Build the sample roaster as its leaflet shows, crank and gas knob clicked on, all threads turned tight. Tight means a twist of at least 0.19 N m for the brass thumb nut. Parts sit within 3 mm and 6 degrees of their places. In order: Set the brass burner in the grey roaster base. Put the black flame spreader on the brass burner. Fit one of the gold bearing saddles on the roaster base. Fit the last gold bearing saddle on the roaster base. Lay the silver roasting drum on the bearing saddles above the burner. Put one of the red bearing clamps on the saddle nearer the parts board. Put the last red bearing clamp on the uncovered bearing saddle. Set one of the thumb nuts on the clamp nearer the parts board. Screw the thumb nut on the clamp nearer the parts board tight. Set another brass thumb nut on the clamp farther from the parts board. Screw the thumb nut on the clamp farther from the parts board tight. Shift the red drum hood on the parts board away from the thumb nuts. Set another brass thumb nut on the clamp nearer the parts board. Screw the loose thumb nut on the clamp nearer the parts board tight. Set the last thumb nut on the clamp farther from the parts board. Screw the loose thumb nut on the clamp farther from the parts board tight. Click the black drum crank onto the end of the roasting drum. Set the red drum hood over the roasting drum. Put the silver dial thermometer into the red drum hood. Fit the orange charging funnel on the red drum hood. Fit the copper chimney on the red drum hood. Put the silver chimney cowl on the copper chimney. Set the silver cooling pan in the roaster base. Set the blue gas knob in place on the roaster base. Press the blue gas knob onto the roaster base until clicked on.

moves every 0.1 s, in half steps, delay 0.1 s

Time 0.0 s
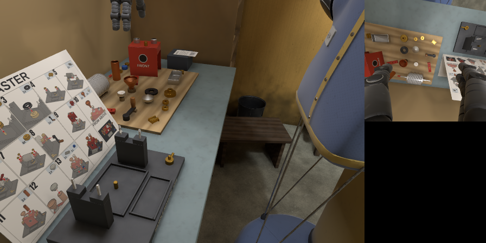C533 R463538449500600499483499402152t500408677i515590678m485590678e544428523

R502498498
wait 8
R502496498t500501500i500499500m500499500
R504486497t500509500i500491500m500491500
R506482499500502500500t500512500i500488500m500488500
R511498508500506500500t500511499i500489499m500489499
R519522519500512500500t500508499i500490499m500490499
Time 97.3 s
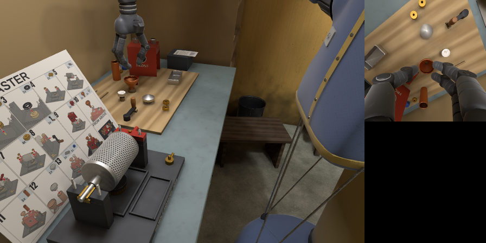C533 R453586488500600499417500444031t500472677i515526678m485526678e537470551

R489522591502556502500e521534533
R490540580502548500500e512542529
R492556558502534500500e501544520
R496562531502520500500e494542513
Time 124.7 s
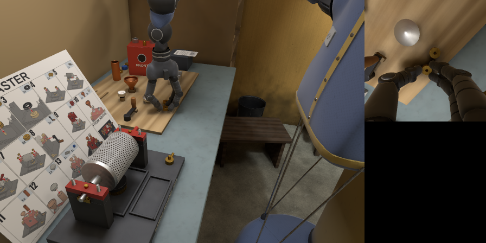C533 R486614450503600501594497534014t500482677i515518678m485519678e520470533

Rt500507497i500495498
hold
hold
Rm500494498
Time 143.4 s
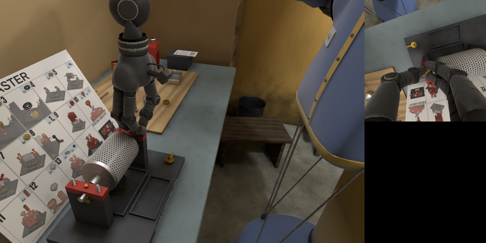C533 R477585375500600500437500422000t500490673i515509676m485513677e495475478

R501504496498534500500
hold
hold
R501498496e506482499
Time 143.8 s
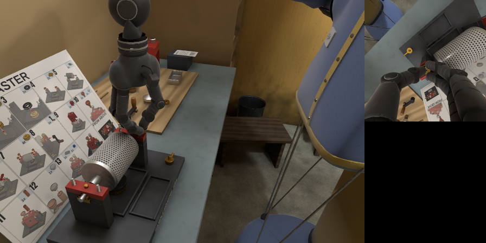C533 R477585375500600500416500446000t500491673i515509677m485513677e495477479

R501492496500494500500t500515492i500488493m500485493e512462496
R502490498500468502500t500500499i500501498m500498498e517450493
R500488498498440502500t500489503i500511501m500506501e516458496
R500488498500426500500t500487503i500513502m500508501e512470496
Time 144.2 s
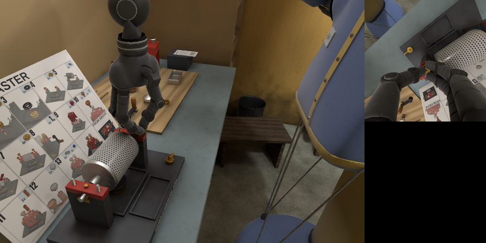C533 R476585375500600500422500438000t500490673i515509676m485513677e497470477

R500494500500416500500t500488504m500508502e509474495
R500498498500406500500t500495501i500504501m500504501
R500498498500402500500t500499500
R500498498500402500500e513472490
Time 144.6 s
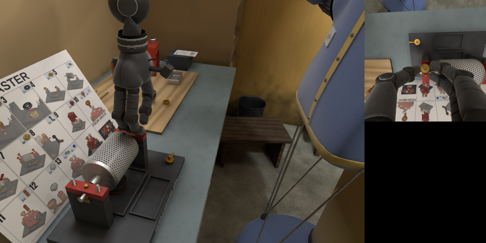C533 R476583375500600500473499404021t500477677i515521678m485521678e499463476

R500498498500406500500
R500496498500412500500
R502498498500414500500
R500500498500412500500
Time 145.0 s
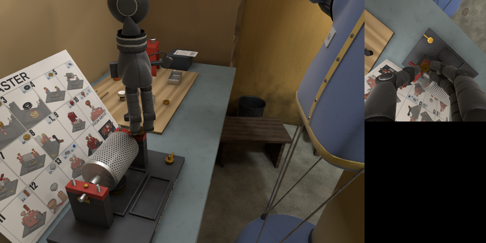C533 R476583375500600499542500409021t500477676i515521678m485521678e502458474

R499498496500406500500
R499498496500404500500
R501498496500402500500
R501498496500402500500
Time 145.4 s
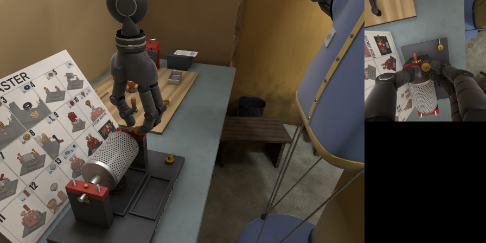C533 R475583374500600499594500466021t500477676i515521678m485521678e505451470

R502498498500402500500e517468479
R501496496500402500500
R503496495500402500500
R504498497500400500500e519470477
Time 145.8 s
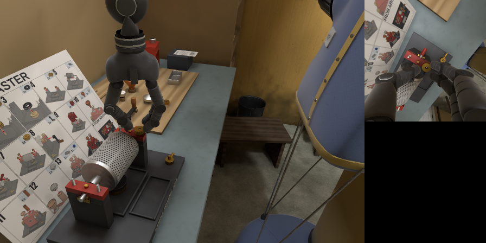C533 R475583374500600499595500530021t500477676i515521678m485521678e508446467

R502498498500398500500
R502498498500398500500
R504498497500398500500e520468473
R504498499500398500500
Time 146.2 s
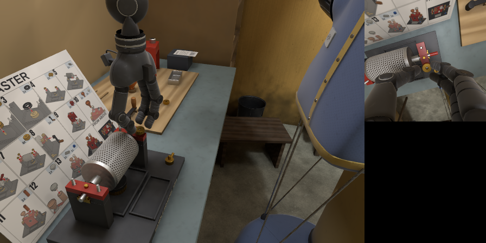C533 R476583374500600500549500587021t500477676i515521678m485521678e513439462

R504496497500398500500
R504498497500396500500e524472468
R502498500500398500500
R504498499500398500500e526472468
